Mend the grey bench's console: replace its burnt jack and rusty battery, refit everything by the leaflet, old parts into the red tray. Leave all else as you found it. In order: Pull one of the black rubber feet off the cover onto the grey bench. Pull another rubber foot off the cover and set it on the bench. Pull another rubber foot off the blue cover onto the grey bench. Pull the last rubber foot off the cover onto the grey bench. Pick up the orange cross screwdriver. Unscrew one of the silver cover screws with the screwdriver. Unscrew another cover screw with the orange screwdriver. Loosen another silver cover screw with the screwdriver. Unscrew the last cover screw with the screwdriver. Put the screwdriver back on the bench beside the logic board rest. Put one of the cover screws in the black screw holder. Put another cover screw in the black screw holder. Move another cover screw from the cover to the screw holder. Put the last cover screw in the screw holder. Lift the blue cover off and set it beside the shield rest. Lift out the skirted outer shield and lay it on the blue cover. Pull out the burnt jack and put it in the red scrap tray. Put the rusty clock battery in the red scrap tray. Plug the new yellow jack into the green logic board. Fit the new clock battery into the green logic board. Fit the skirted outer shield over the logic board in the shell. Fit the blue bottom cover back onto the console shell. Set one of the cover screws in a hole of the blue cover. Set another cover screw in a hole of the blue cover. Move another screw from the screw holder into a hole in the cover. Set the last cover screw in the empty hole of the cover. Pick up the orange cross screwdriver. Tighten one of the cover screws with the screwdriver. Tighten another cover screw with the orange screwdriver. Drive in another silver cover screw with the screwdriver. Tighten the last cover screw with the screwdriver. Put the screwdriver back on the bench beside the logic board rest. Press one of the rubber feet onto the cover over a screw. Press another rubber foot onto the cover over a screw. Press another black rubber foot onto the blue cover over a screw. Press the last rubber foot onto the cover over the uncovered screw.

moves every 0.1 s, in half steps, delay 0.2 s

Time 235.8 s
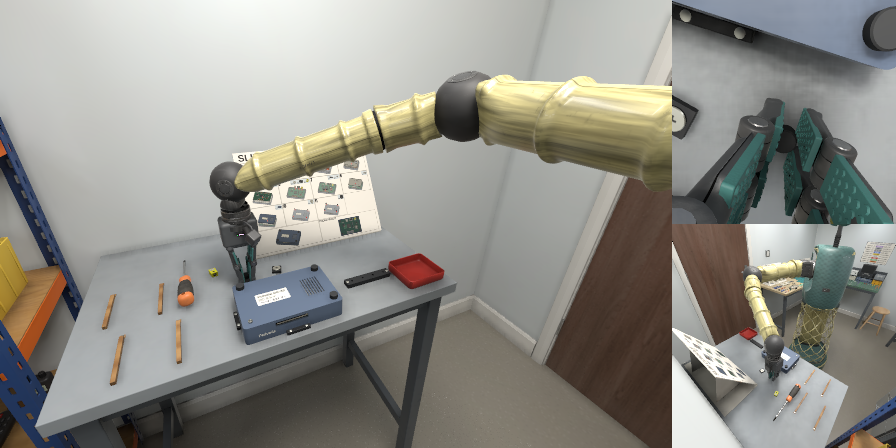C526 R443611410500600500409500457013e555514397

hold
hold
hold
hold
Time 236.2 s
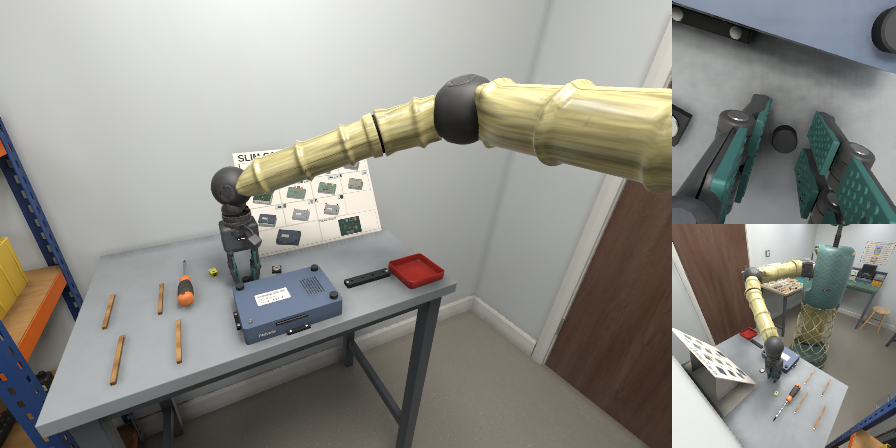C526 R443612410500600500409500458031e555515397

R498482499
R499458497
R500430496
R501418485
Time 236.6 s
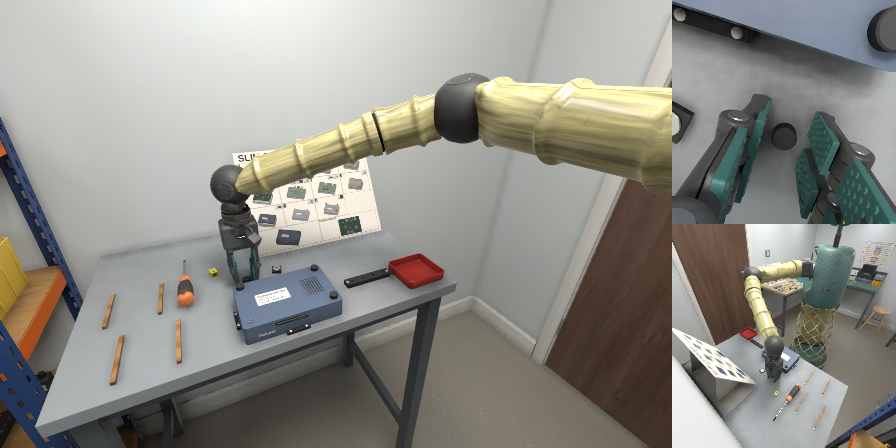C526 R443609410500600500409500457031e556512398

R506436451
R513466416
R514494410
R511510424
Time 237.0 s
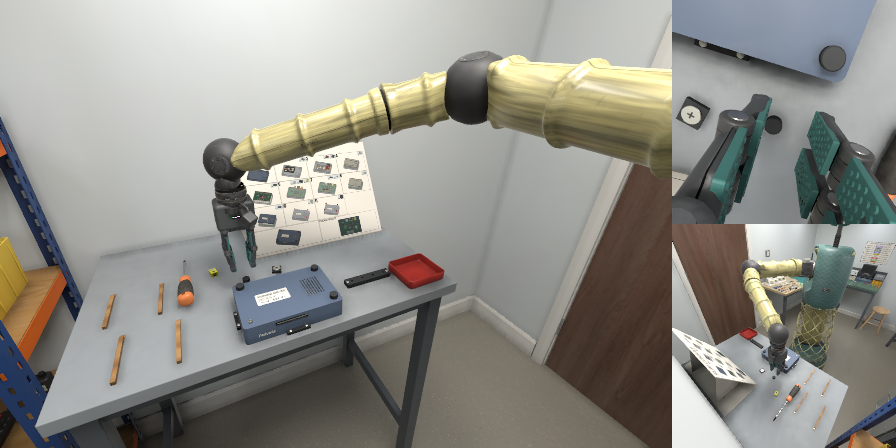C526 R444596400500600500410500457031e559504398

R507528454
R502536483
R502530496
R501518498
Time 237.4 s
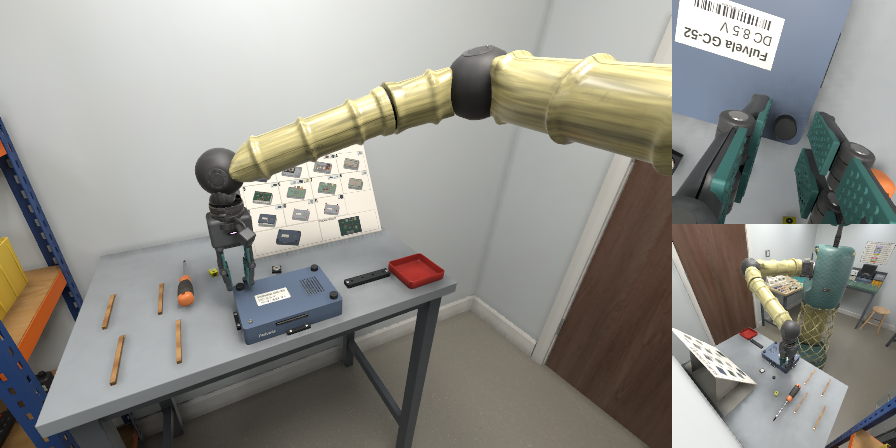C526 R446600390500600500409500457031e559505398

hold
R499504497500500500490
R498504499500500500469
hold
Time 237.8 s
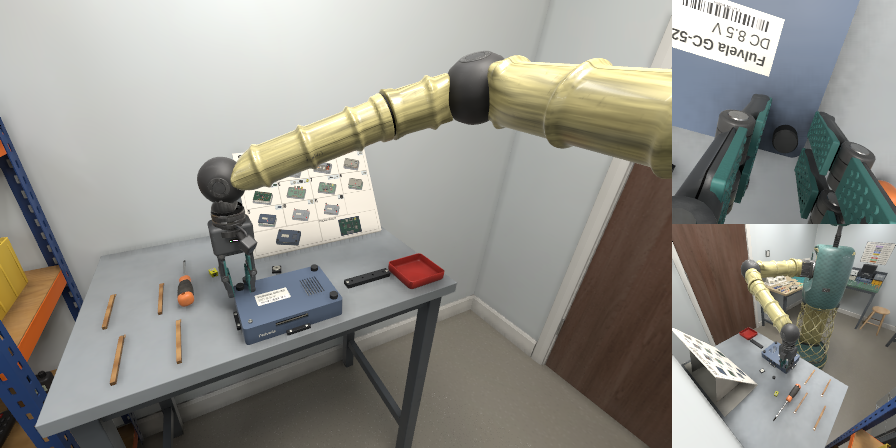C526 R446602390500600500409500458027e559506398

hold
hold
hold
R503502499504500502500
R503500499507500504500
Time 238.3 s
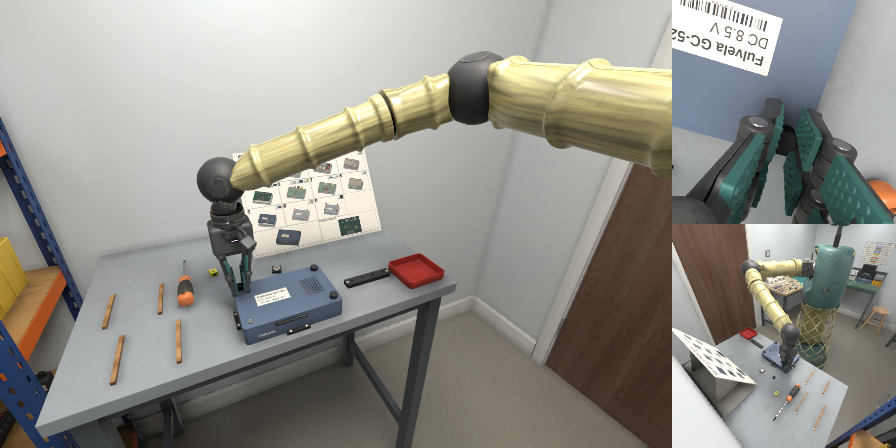C526 R446602390500600500409500457013e559506398

R503498499510500503500
R501498498512500504500
R499502497512500504500
R501498498511500506500
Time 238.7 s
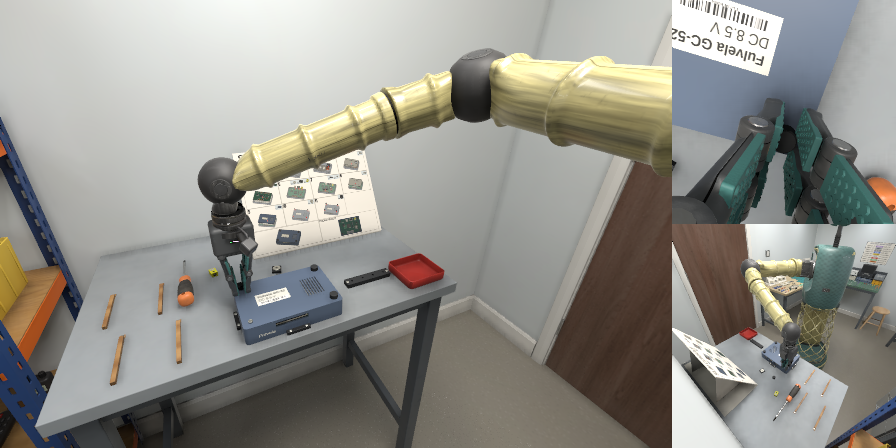C526 R446602389498600505409500458013e560504399

R501496498
R501492498
hold
hold
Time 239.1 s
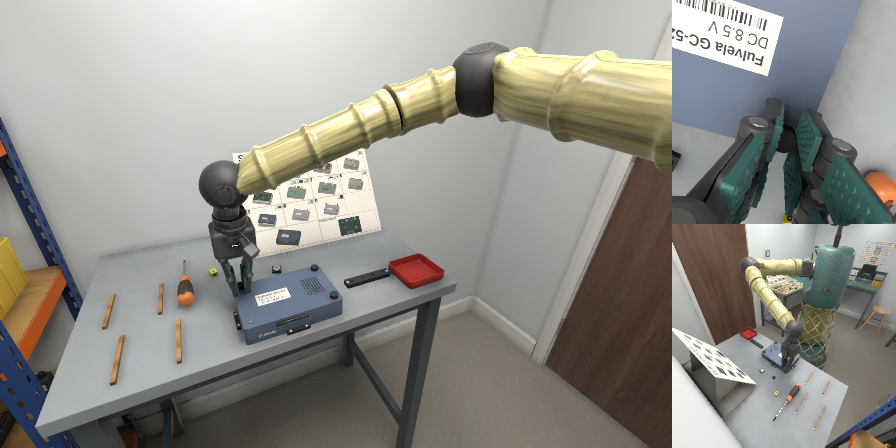C526 R446602389495599511409500457013e561503399

hold
hold
R496484516498500499500
R492470536495500497500e504504502
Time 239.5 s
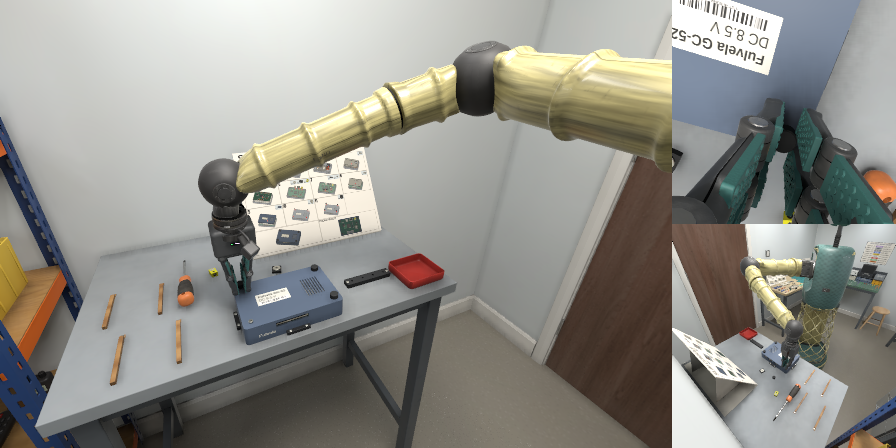C526 R446601389495599511409500458013e561502399

R485472567493500496500
R481490592491500495500
R475506607491500495500
R476522605493500496500
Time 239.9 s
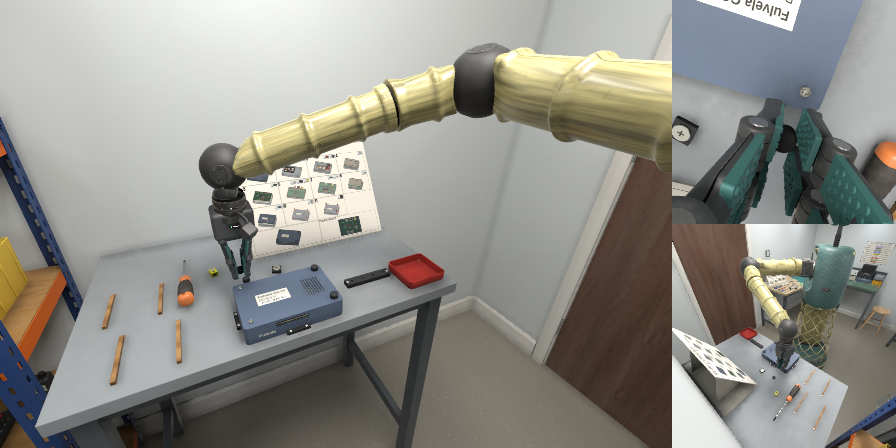C526 R443596402497600505410500457013e559504399

R485544576495500497500
R492562541496500498500
R497564514
R499552502
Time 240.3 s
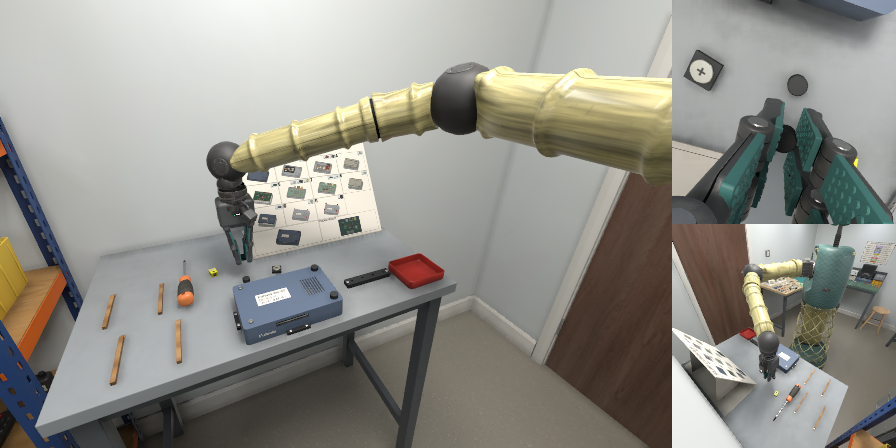C526 R440605419500600499410500457012e552513396

R499532497
R501516498502500501518
R500504500
R500502500500500500500
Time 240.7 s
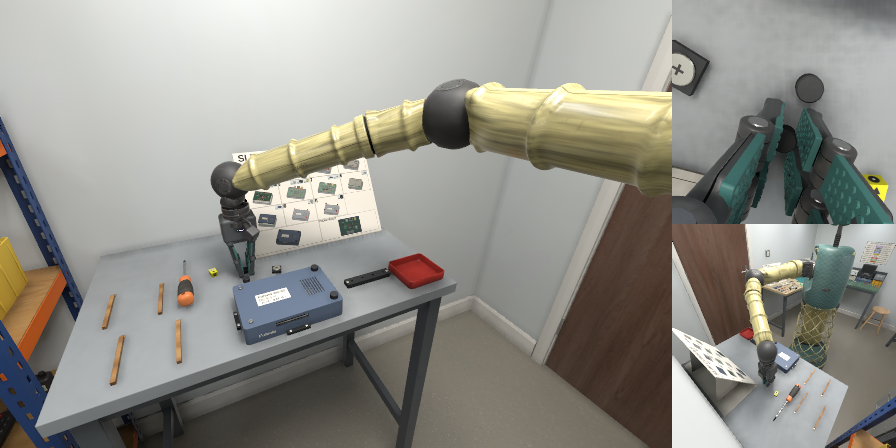C526 R440612420500600500410500457013e551516396

hold
hold
hold
R498480499
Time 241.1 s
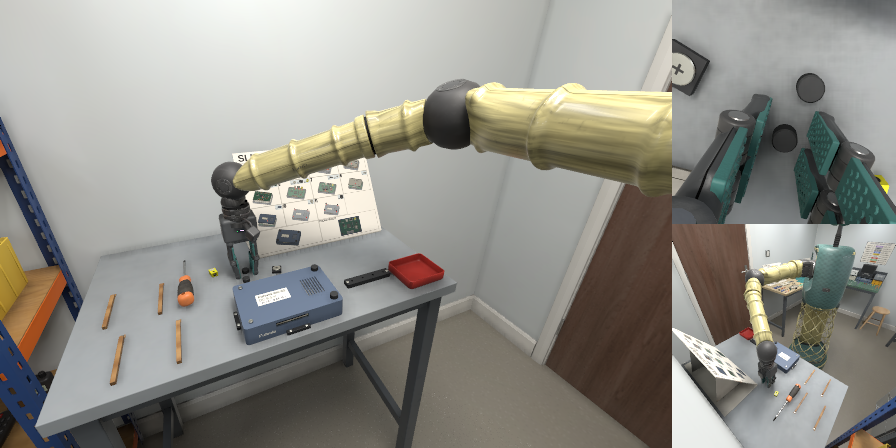C526 R440612420500600500410500457030e551516396

R499456497
R504426497
R519414494
R555428486
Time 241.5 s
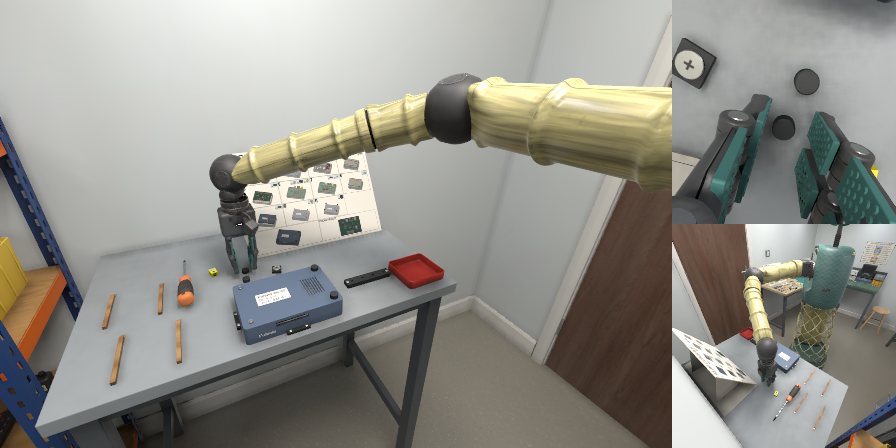C526 R440604419500600500410500457031e553512396

R594456477
R616478473
R619490472
R616502469e617498519
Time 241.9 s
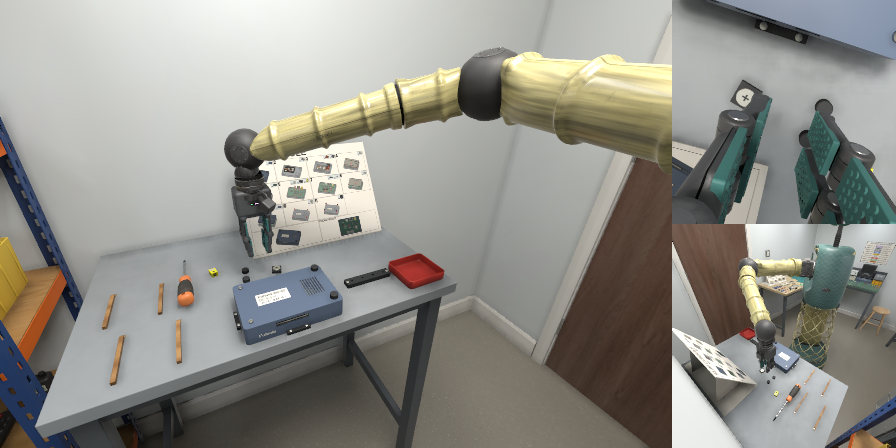C526 R457593416499600501410500457031e572503402

R609508470
R595518475
R576528481
R545536488
